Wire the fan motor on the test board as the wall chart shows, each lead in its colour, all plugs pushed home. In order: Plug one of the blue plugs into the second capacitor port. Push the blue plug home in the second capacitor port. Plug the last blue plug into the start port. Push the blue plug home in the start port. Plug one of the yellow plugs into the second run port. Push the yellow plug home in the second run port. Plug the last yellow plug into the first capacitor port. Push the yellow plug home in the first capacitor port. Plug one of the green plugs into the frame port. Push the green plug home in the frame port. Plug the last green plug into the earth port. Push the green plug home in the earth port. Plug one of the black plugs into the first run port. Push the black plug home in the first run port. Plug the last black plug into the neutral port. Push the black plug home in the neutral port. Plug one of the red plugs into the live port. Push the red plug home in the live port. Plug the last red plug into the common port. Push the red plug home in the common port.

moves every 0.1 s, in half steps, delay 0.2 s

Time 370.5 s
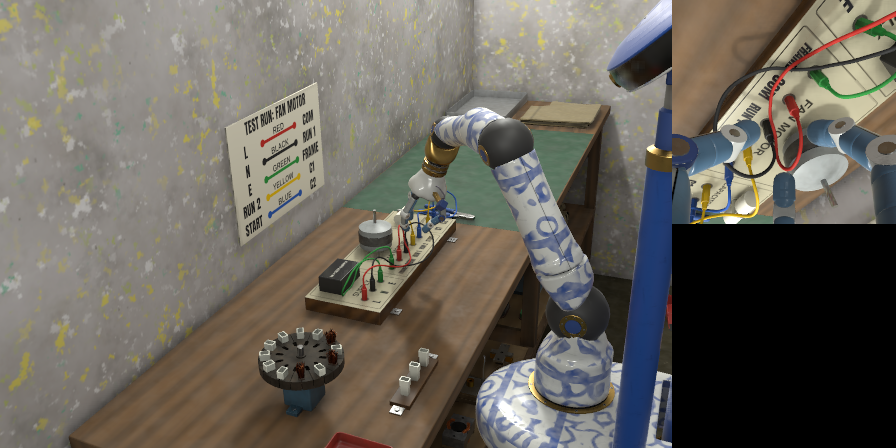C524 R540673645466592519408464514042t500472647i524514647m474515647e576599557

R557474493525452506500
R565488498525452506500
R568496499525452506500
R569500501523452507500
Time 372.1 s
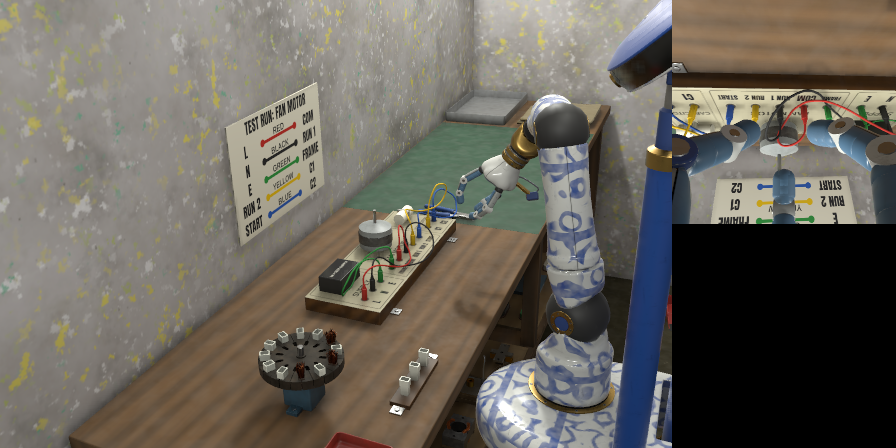C524 R572667644443580520431467436041t500472647i524514647m475514647e596595555

hold
hold
hold
hold
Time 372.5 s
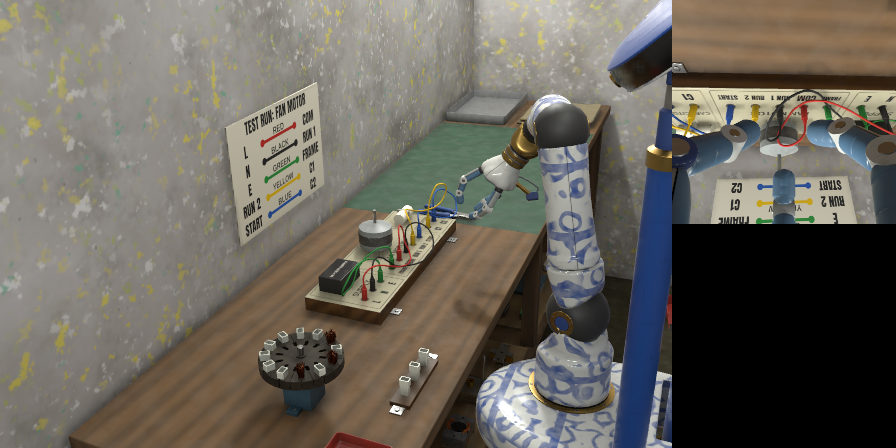C524 R572667644443580520431467436041t500472647i524514647m475514647e596595555

done
